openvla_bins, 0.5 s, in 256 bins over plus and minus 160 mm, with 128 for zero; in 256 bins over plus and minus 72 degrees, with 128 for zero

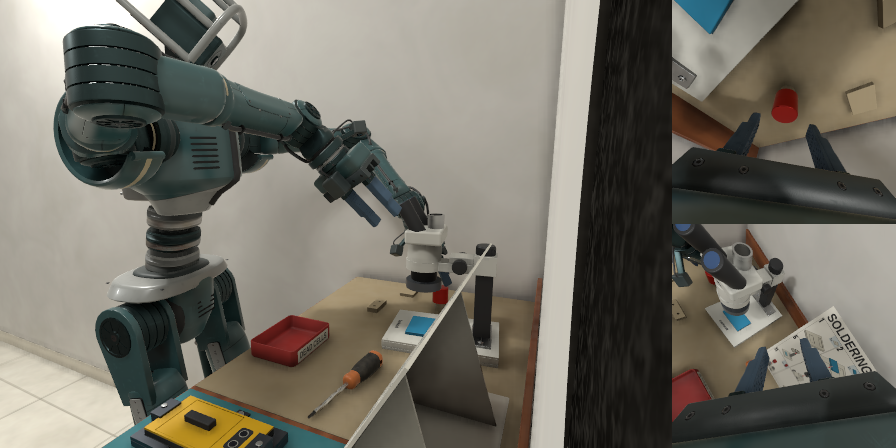R 82 -18 701, 69 70 20, 56 -33 -76, 44. L 265 135 1039, 42 86 29, -29 -17 94, 64. Base. Camera 418, -2 -98 -18

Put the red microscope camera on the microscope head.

128 128 128 128 128 128 103 134 160 135 128 128 128 124 128 128 128
